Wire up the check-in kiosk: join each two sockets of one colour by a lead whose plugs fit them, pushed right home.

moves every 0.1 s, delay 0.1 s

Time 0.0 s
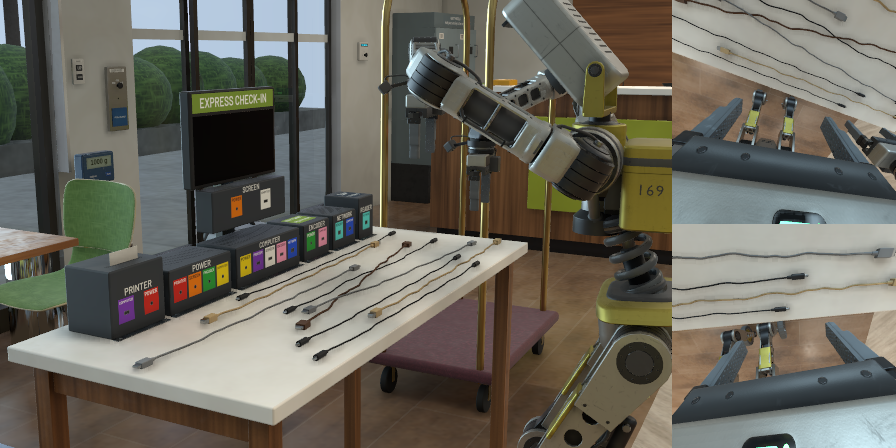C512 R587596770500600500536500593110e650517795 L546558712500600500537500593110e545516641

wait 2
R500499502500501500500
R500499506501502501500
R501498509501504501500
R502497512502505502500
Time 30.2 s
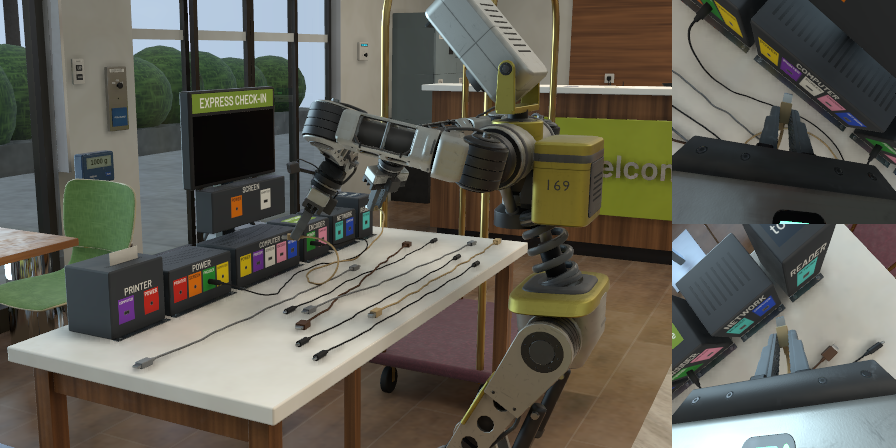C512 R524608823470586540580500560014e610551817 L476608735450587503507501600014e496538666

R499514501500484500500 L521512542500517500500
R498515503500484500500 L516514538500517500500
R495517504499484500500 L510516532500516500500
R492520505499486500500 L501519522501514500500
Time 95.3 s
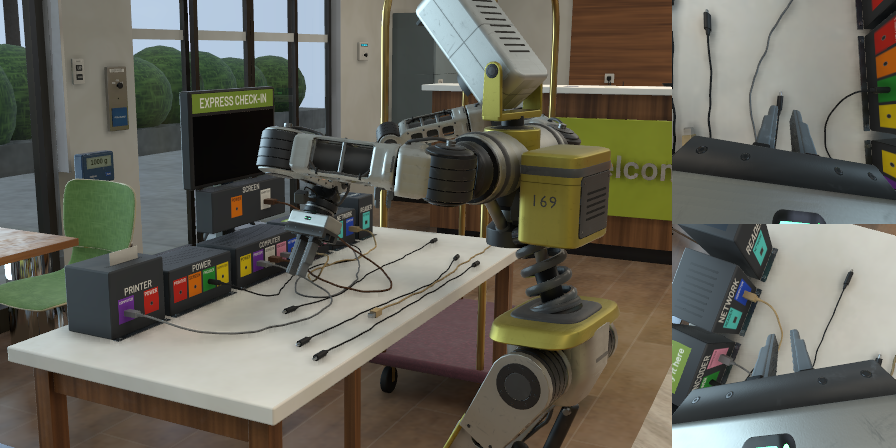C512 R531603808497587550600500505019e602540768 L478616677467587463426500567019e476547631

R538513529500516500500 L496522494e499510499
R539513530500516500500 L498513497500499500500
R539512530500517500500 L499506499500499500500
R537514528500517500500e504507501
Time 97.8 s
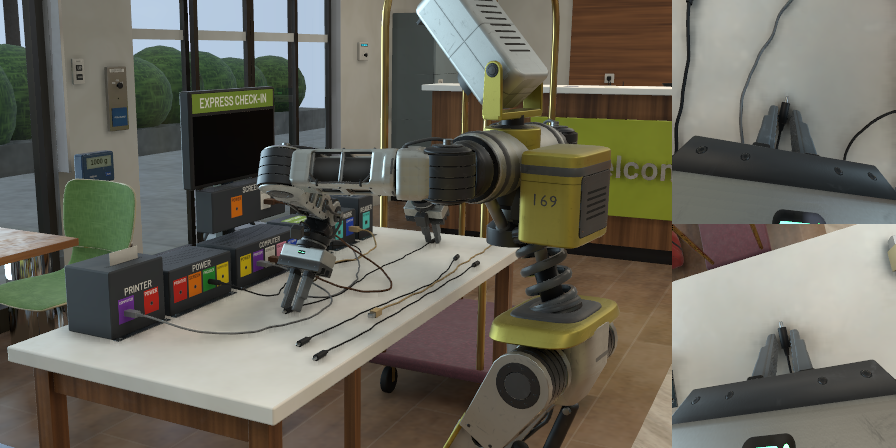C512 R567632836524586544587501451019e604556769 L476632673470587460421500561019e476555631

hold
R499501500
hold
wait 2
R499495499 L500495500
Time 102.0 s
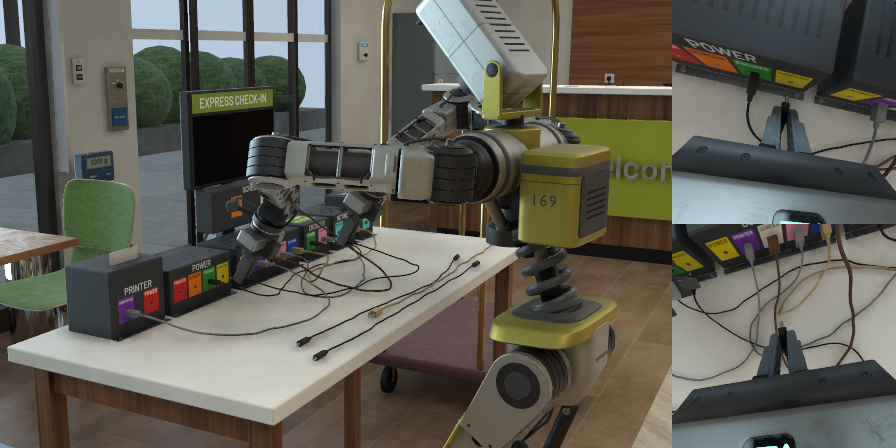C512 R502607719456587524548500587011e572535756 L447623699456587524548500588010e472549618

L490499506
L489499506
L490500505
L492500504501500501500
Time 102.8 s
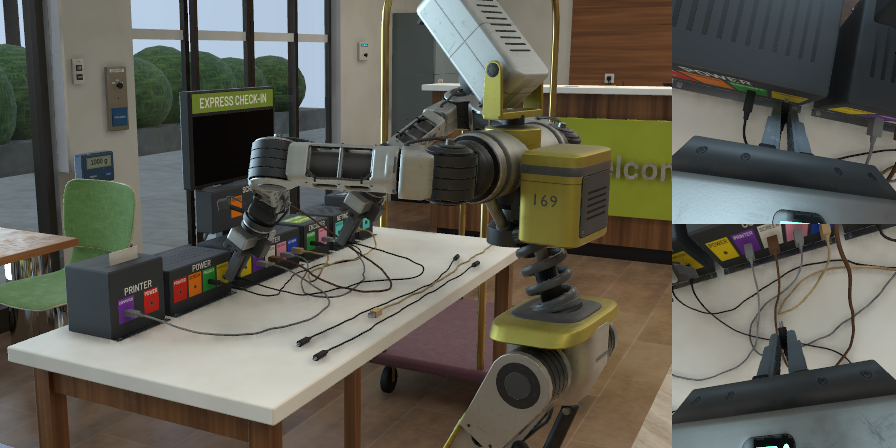C512 R502607719456587524549500587011e572535756 L442623701456587524549500587010e473550621

L494500503
L491500505
L490501506501500502500
L489501506
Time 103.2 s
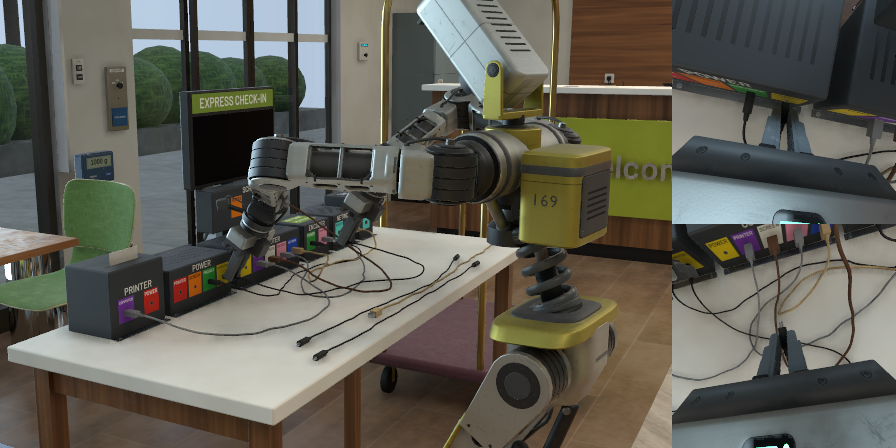C512 R502607719456587524549500587011e572535756 L441623702457587524549500587010e473551621

L491501505502500502500
hold
hold
L496500502501500501500
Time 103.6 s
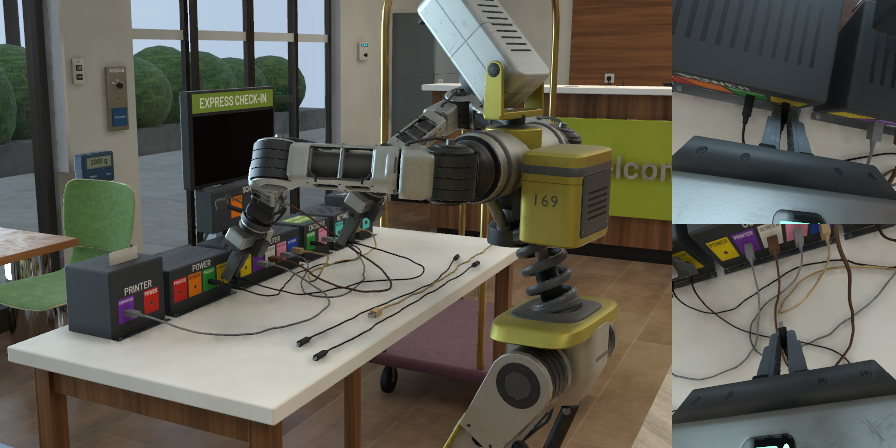C512 R503607719456587524549500587011e572535756 L440623702456587524549500587010e473551622

L501500500501500500500
L502500499
L502500500500500500500
hold
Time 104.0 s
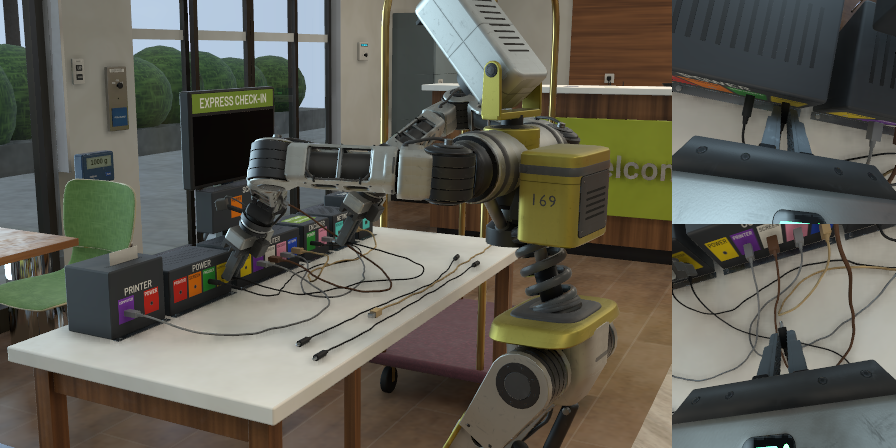C512 R502608719457587524549500587011e572536756 L440623702456586525549500587010e473551621

hold
L501500499500500500514
hold
hold
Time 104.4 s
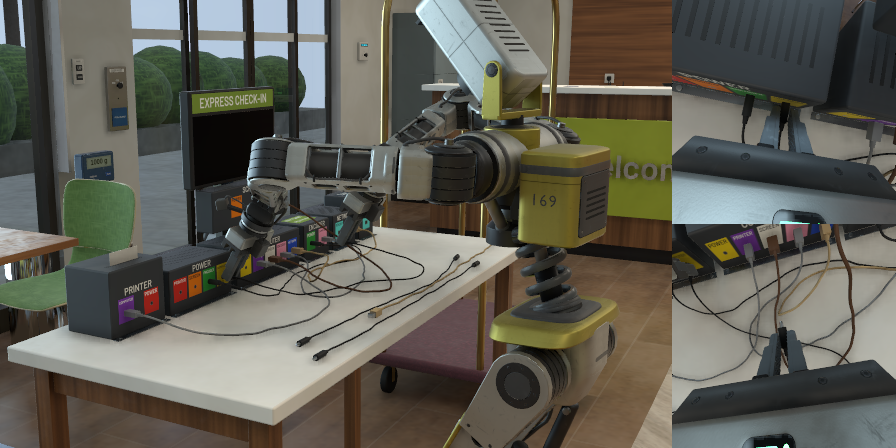C512 R502607719457587524549500587011e572535756 L441623702456586524548500588024e473551621

hold
R499501500 L501499500
R492502499 L504495499
R482503498 L508490496
R470505497 L512484492500498499500
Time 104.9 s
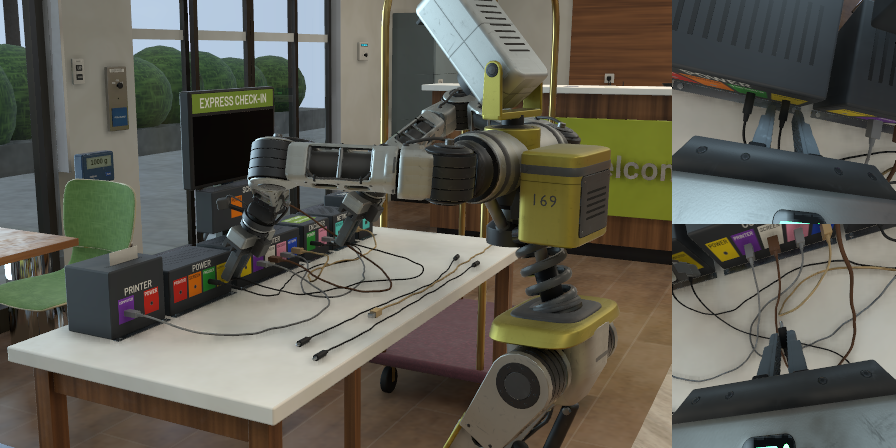C512 R501608719457587524549500587010e571536755 L442622702456586524548500588024e473550621

R460507496 L515479488500495499500
R455507496 L515480480500490500500e500482487
R453507496 L512484471500486500500e500484485
R453507496 L508489462500483500500e499491478
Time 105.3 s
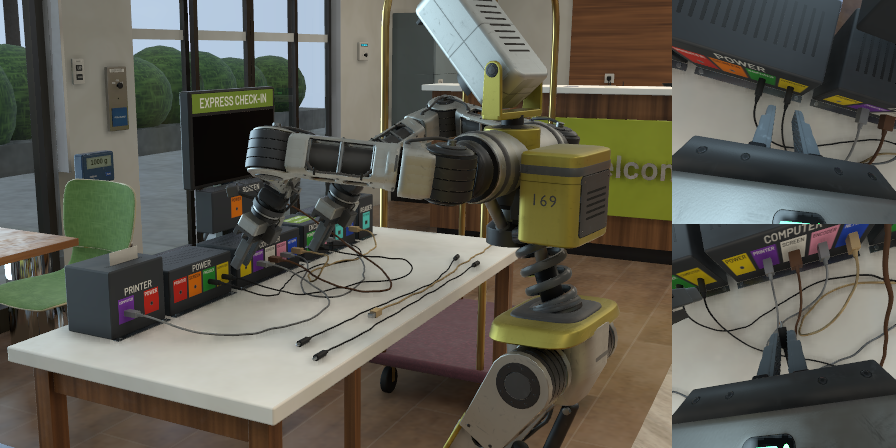C512 R485611717457587524549500587010e561540748 L448614696454586521541500591024e472544616

R455508496 L505493456500481500500
R461511498 L504494453499481500500
R468514501 L504494454499482500500
R477518504 L504495456500482499500
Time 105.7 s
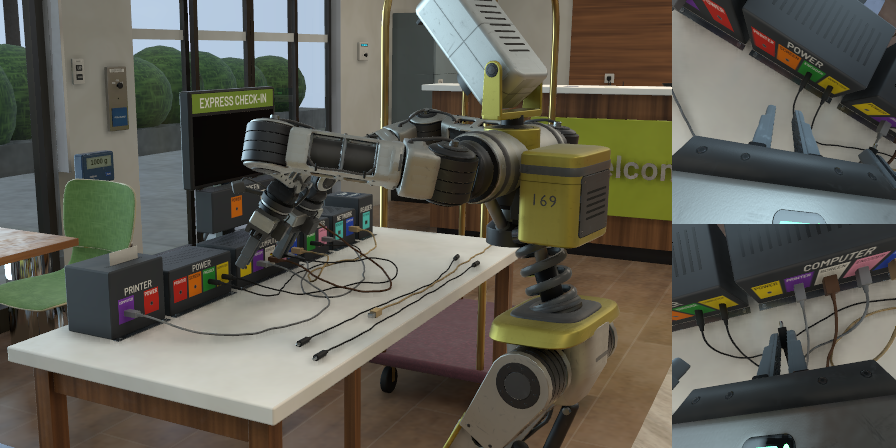C512 R464615716457587524549500587010e548550734 L451609675450586506512500599024e472541601

R485519505 L504495460500483499500
R491515505 L503497472499488500500
R495508503 L502498485499494500500
L501499493
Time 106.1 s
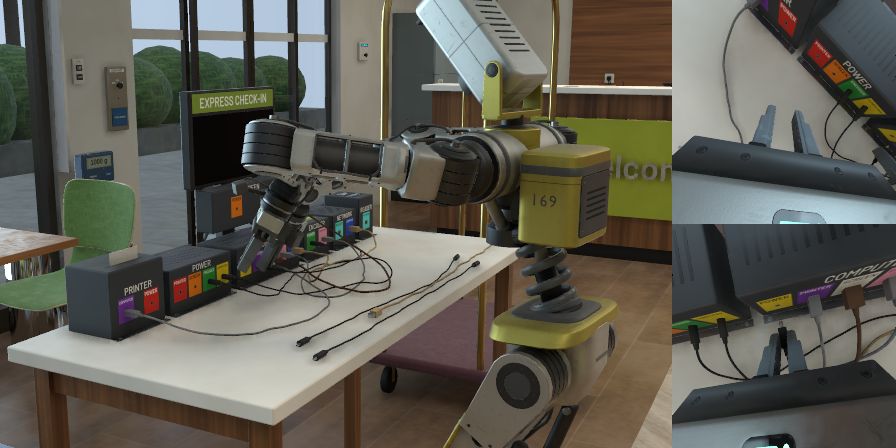C512 R458622718457587524549500587010e546555730 L453608661450587496492499600024e473540594

R500501500 L500500498
hold
hold
hold
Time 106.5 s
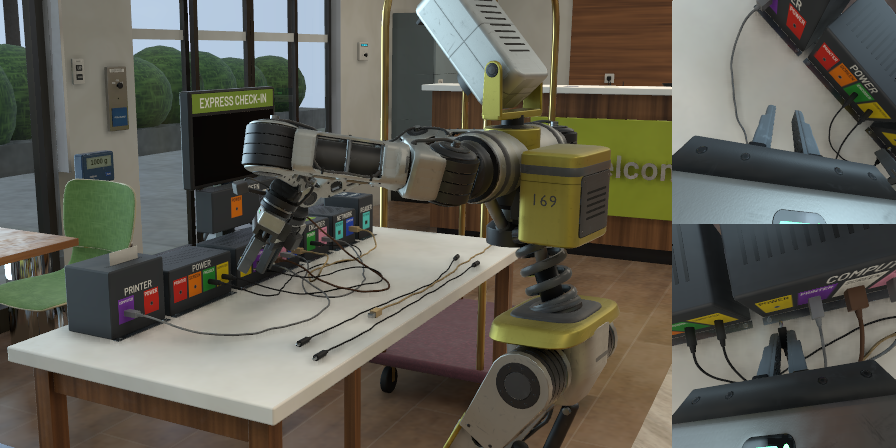C512 R457623718456587524549500587010e546556730 L453607659450587495490500599024e474540593

hold
R494499503
R489500506
R489501506
R490500505501499501500
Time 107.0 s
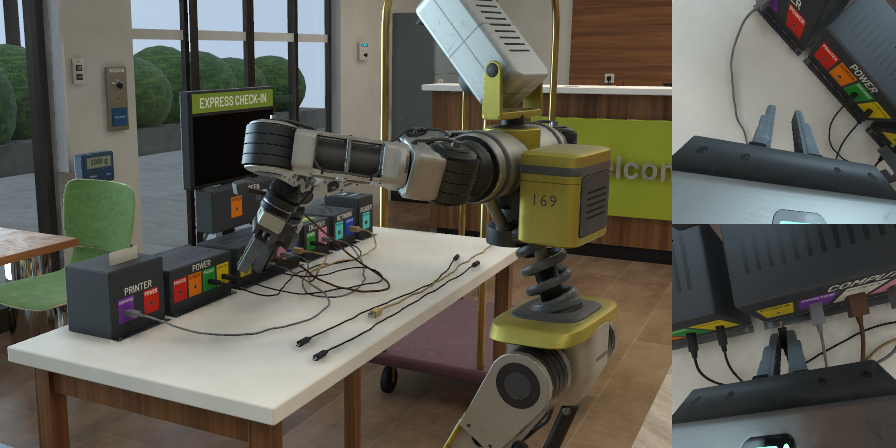C512 R455623719457587524549500587010e545557728 L453607659450587495490500599024e474540593

R492499504
R494500503500500501500
R495500503
hold
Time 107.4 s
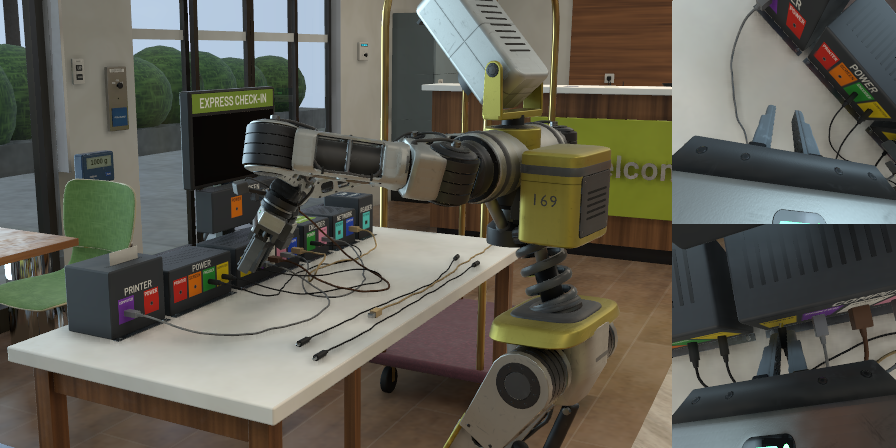C512 R452623721456587524548500588010e544559725 L453607659450587495490500599024e474540593

R497501502501500501500
hold
hold
R495501504
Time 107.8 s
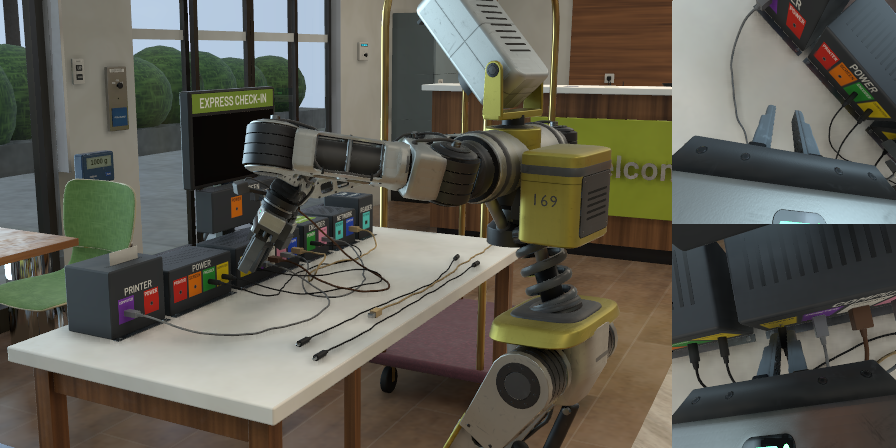C512 R452623721456586525548500588010e544559724 L453607659450587495490500599024e474540593

R492501505
R490501506500500502500
R490501505501500502500
R491501505
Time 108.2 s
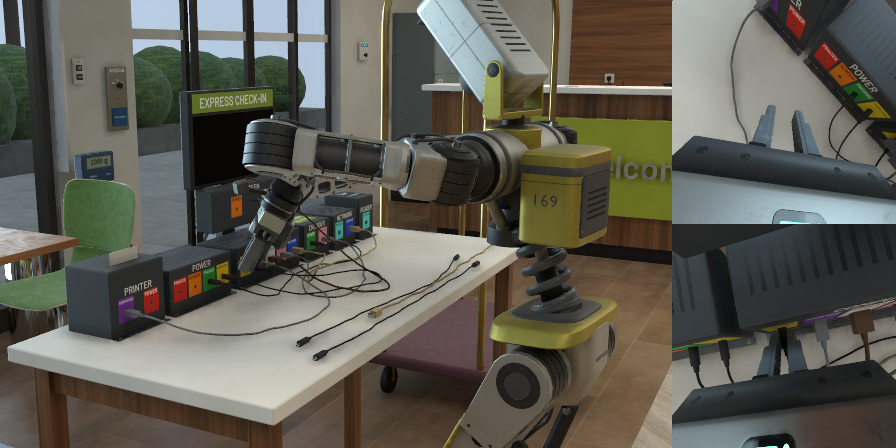C512 R451623721456587524548500588011e543559723 L453607659450587495490500599024e474540593

R491501505501500503500
hold
hold
R496501502500500502500e499496501
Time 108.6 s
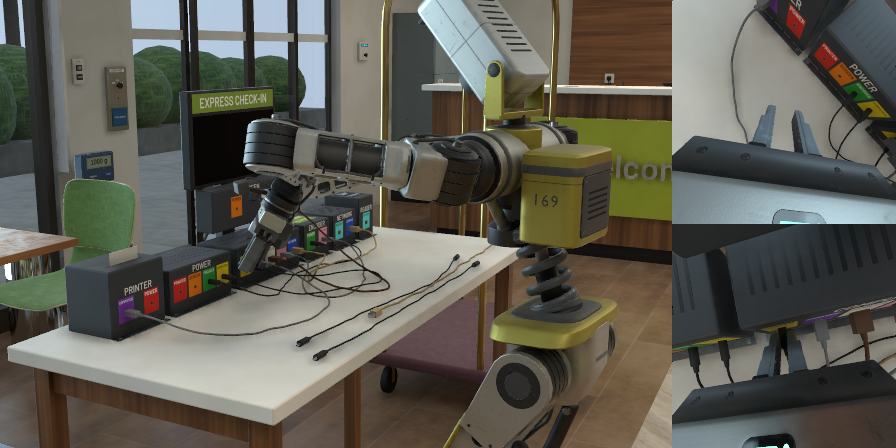C512 R451623721457587525548499587010e543560722 L453607659450587495490500599024e474540593

R500500500500500501500
R501500499
hold
hold
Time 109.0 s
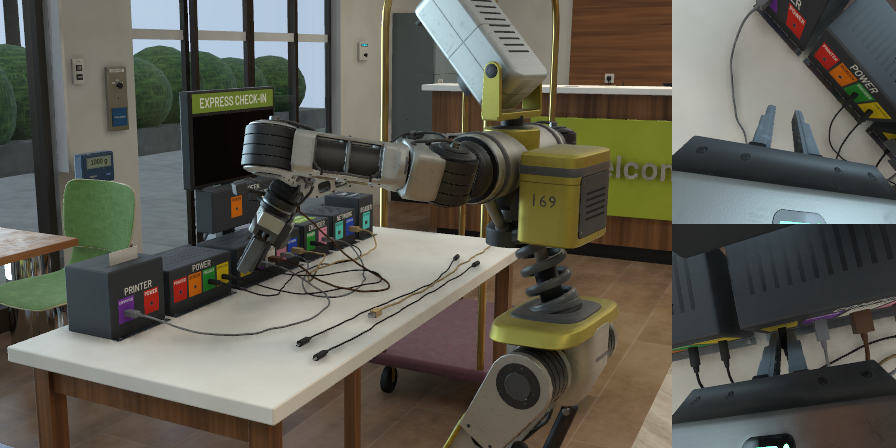C512 R451623721456586525548500587010e543558724 L453607659450587495490500599024e473541593

hold
R501500499499500500513
hold
hold
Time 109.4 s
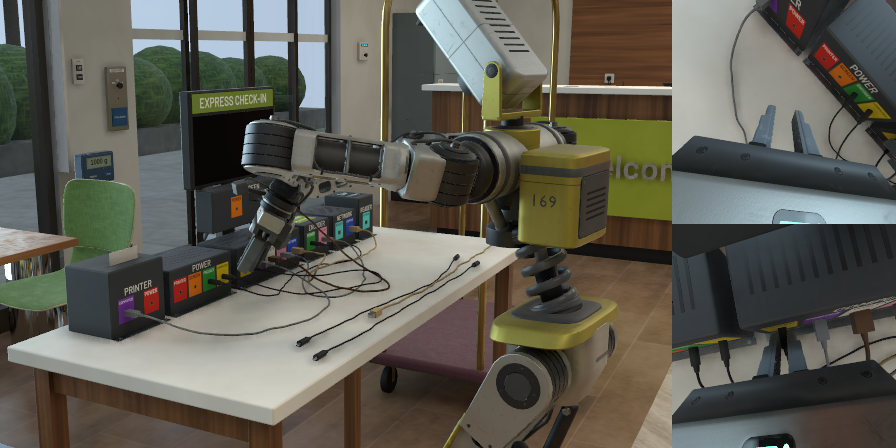C512 R451623721456586524548500587010e543558724 L453607659450587495490500599024e474541593

hold
hold
hold
R500499501 L500500500500499500495
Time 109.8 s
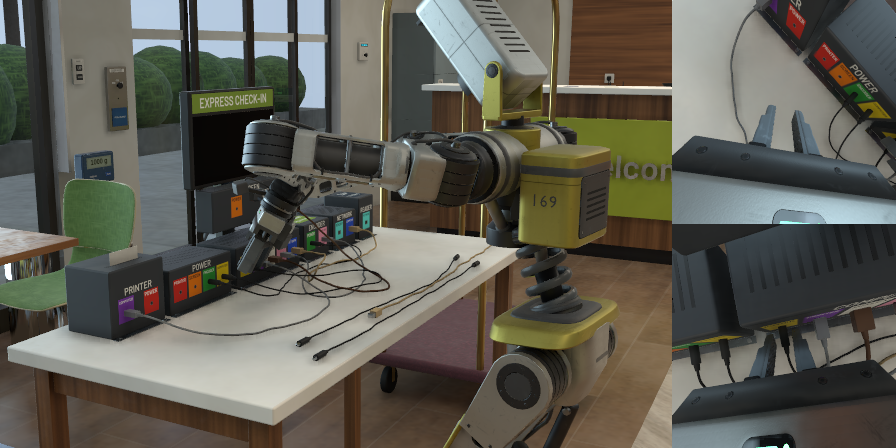C512 R451623721456586524548500587023e544558724 L453607659450587495490500599024e474541593

R503495499 L502501498500498500500
R508490496 L504501496500497500500
R514484493500501500500 L507501492500495500500
R519480493500504500495 L510502490500492500500
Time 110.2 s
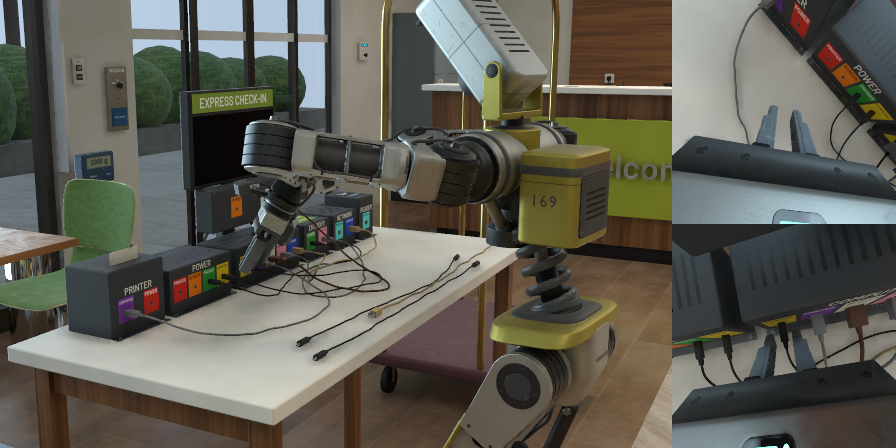C512 R454620720456586524549500587023e544556726 L454608658451587493486500599019e474541593

R525482499500508500500 L511502490500491500500
R532488508500512499500 L511502490500492500500
R538495517500514499500e517483524 L511502490500492500500e501497502
R542499523500515500500e520485526 L512502490500491500500e500497501
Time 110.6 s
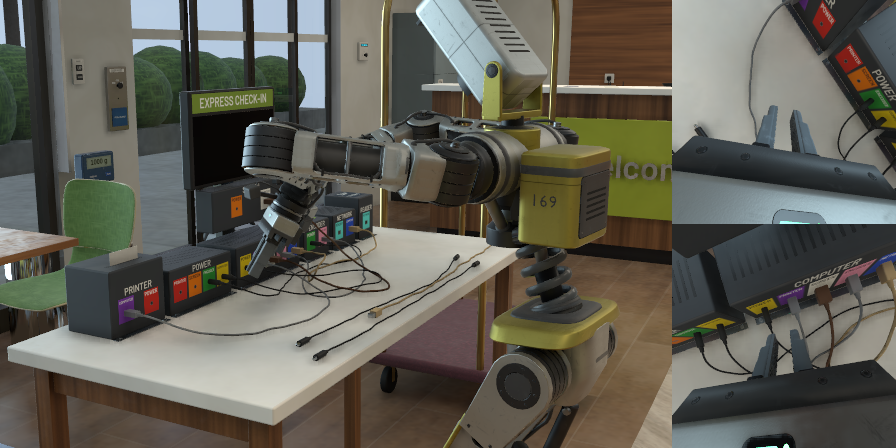C512 R468613722461586531562500578018e551545737 L459609653452587486472500596019e474541592

R544501526500516500500e523487526 L512501490500491500500
R545501526500516499500 L511502489499492500500
R545501525500515499500 L511502489500492500500
R544500526500515499500 L512502490500492500500
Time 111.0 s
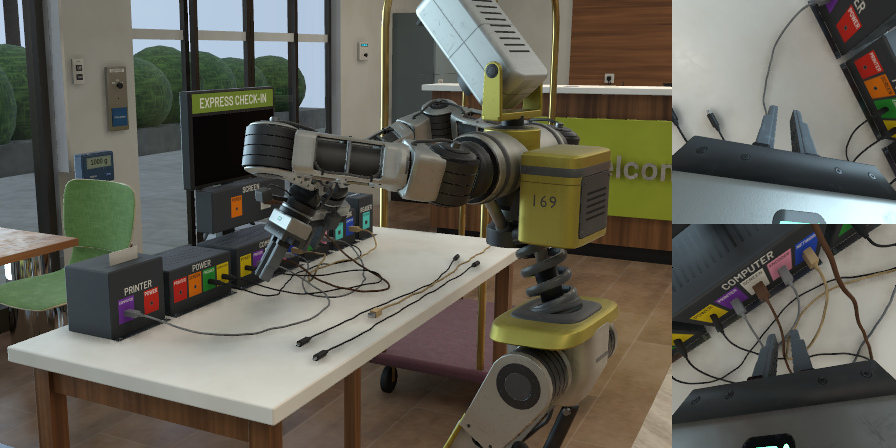C512 R485613732468586539577500564018e559542746 L464609649454586481461500592019e474541592

R544501526500516499500 L511502490500491500500
R544501525500516499500e527494519 L511502490500491500500
R544501525500515500500e528493517 L511502489500492500500
R544501525500515500500e529495516 L511503489500492500500
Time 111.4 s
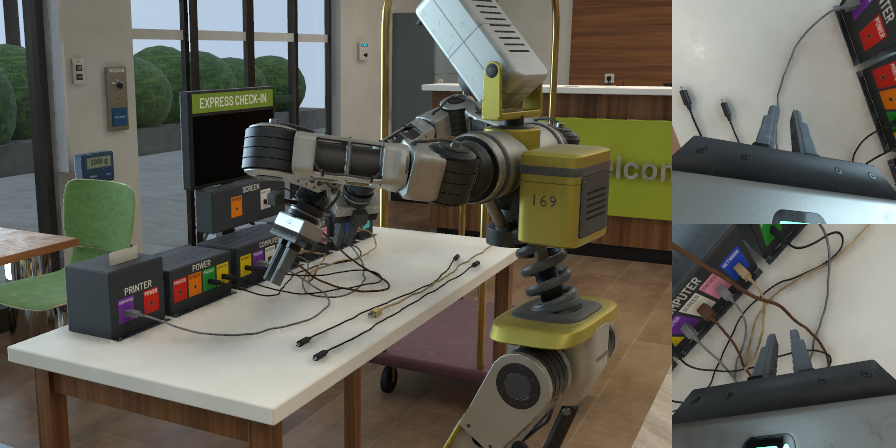C512 R505613743478586545590500544018e571539756 L469610644456587475450499586019e474542592

R544501526500515499500 L511502490499491500500
R544500525500515499500 L511502490500491499500
R544501525500516500500 L512502490500492499500
R544500525500516500500e535499511 L511502489500492500500
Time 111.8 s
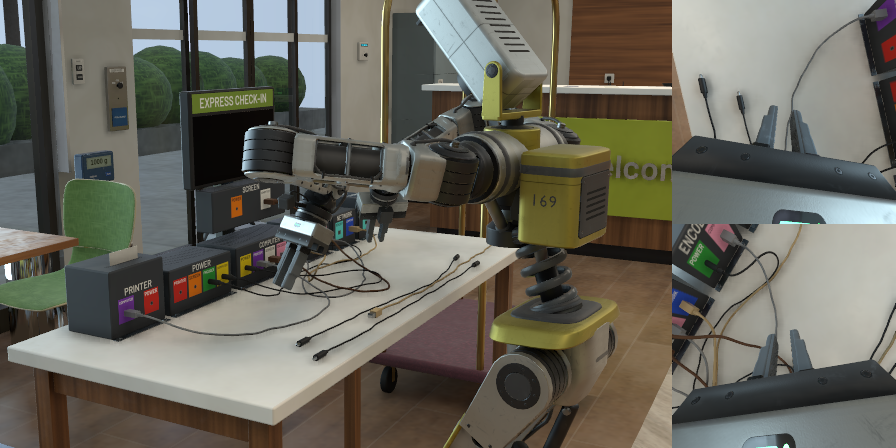C512 R527613756490586549598501519018e589539765 L475611639461587469438500578019e474543591

R544500525500515499500e536499509 L511502489500492500500
R544500525500515499500e538502508 L511502489500491500500
R544501525500515500500e540503506 L511502490500491500500
R543501525500515500500 L511502490499492500500
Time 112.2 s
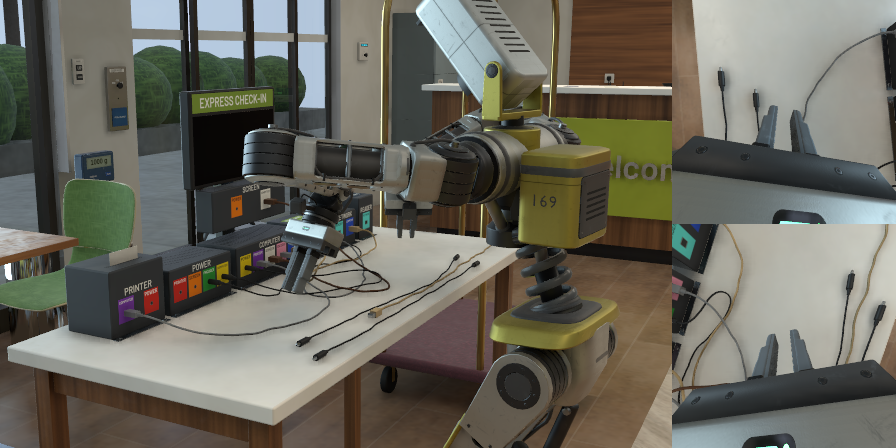C512 R544613766500587550600500499018e602539768 L479612635465587465429499570019e474544590

R543500525500515499500 L511502490499492500500
R544500525500515499500e543515500 L511503489500491500500
R543502525500516500500 L511504489500491500500
R540505523500516500500 L510505490500492500500
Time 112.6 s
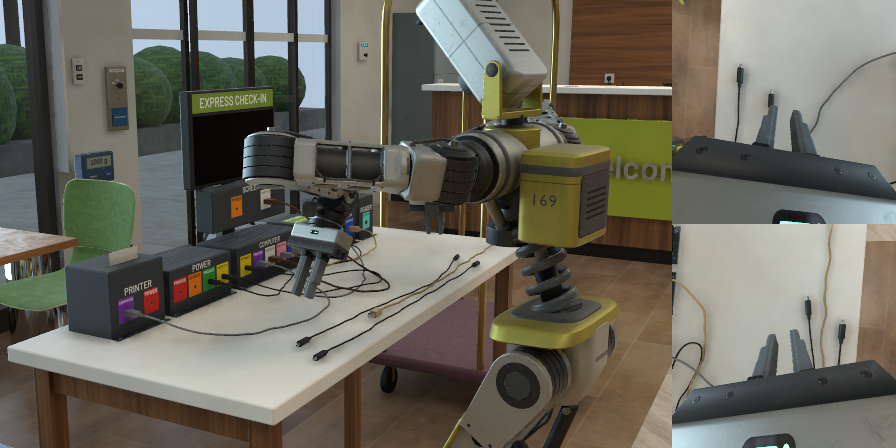C512 R565614779513587548596500472018e625544768 L485613630470586460419500559019e474545588

R529512519501515499500 L505513490500492500500
R518520515501514499500 L500521490500492500500
R509523511500510500500 L497524492500494500500
R505521507500506500500e497510501 L497521494500497500500
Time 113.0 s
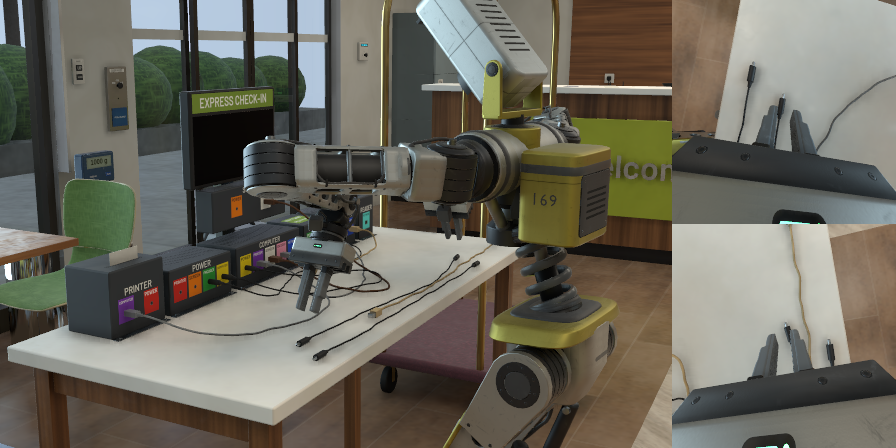C512 R574620785523586545589500455018e630547768 L486620626475586457414500550019e474548587

R502513503 L498513497e500504499
R500504501e500502500 L499505498e499497500
Re501502500
R501501500
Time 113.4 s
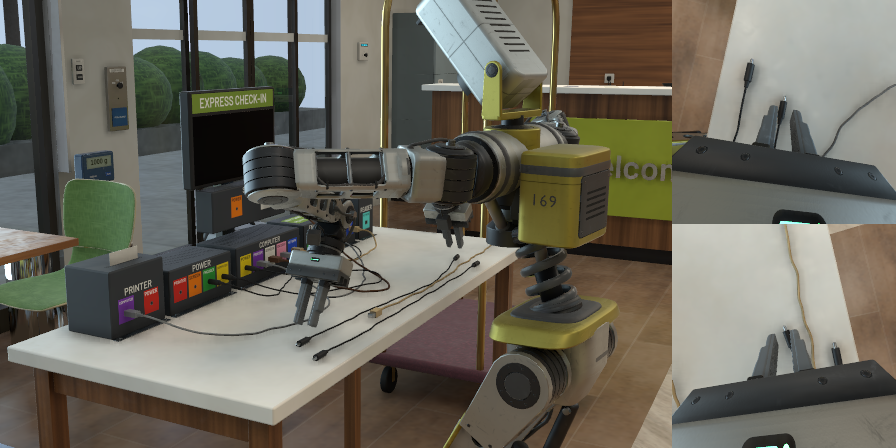C512 R575625787524586544588500452018e628550768 L485625625475587456413500549019e474550586

hold
hold
hold
R500502499500496500500 L499505498
R500505498500492500500 L498510496
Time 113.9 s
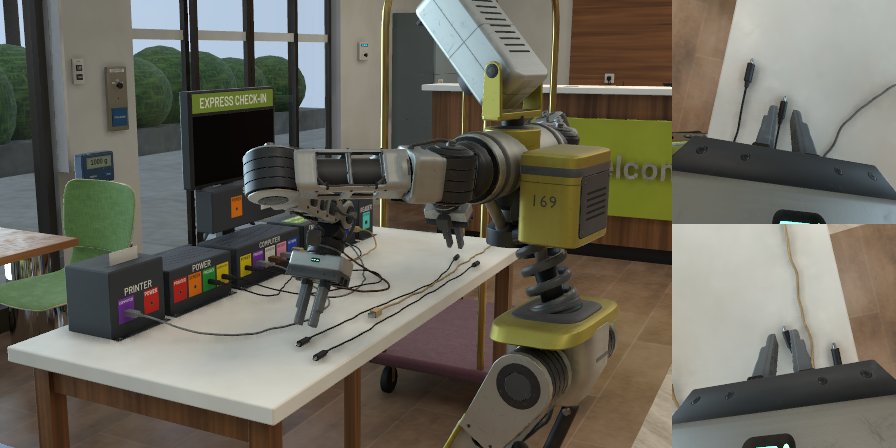C512 R575625787524586544588500452018e629550768 L485625625475587456413500549019e474550586

R501509497500490500500 L498513496
R501512497500490500500 L499515498
R501514498500494500500 L500513500500501499500
R500514499 L500508500
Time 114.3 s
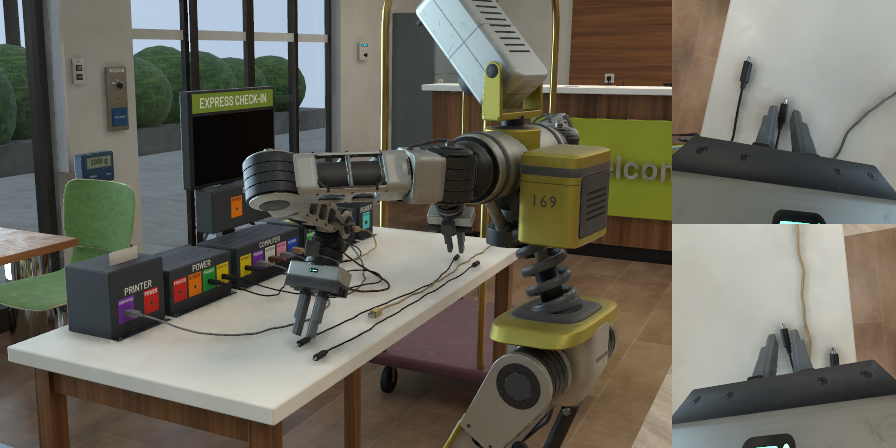C512 R576628786518586547593500464018e631552767 L484630623475586456413500549019e474553586

R499509500 L500504500
R500504500e501505500 Le501501500
hold
R500501500
